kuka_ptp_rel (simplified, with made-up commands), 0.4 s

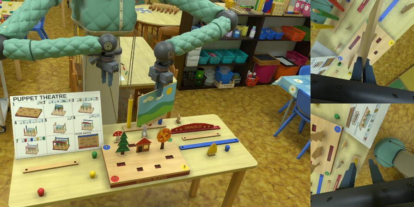R joints 52 43 -72 129 -118 99 136, 543 -109 318, 0 0 -100, -84 -54 0, 32. L joints 80 36 -92 103 79 -83 2, 758 86 358, 1 0 -100, 91 42 0, 5. Torso joints 911. Camera 1790 -392 1006, -77 35 -53, 35 93 11

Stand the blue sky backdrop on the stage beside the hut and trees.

R: PTP_REL {A1 -0.05, A2 0.00, A3 -0.04, A4 -0.03, A5 -0.08, A6 -0.05, A7 -0.02}
L: PTP_REL {A1 -3.47, A2 -4.47, A3 -3.72, A4 -1.85, A5 -4.30, A6 4.16, A7 -15.85}
L: GRIP(0.1)
SET_torso({t1 0.8})
